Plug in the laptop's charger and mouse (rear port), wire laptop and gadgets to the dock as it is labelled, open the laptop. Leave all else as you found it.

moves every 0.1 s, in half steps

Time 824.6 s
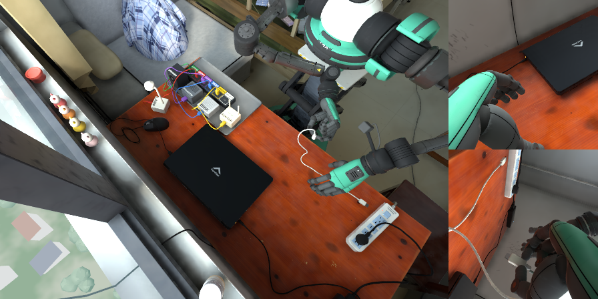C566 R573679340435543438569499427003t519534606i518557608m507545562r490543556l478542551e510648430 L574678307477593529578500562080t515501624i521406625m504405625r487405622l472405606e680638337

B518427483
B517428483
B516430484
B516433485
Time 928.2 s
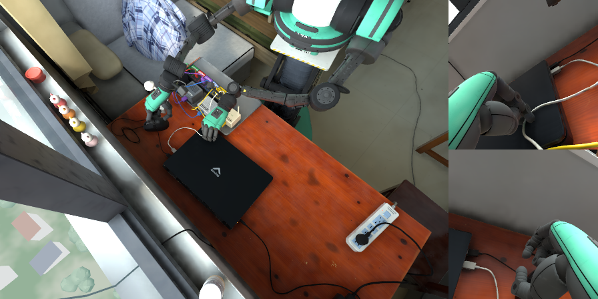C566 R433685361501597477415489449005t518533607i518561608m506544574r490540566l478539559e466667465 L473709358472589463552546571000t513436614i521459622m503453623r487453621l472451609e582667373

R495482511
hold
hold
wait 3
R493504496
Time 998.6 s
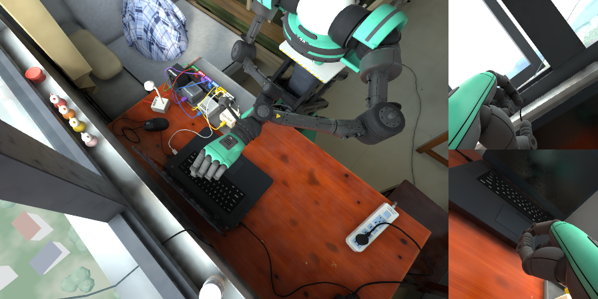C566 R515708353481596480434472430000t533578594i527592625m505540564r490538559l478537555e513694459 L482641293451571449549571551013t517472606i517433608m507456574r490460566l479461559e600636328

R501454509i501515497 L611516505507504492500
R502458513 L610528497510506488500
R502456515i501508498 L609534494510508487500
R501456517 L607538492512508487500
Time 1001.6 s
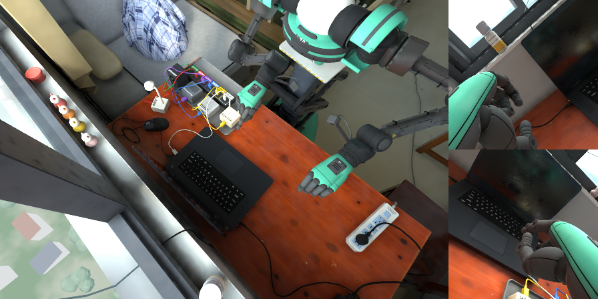C566 R514682363481596480434473430000t533578594i529610622m505540564r490538559l478537555e510689454 L553663292466591475573542554013t517473606i517433608m507456574r490460566l479461559e667629346

done
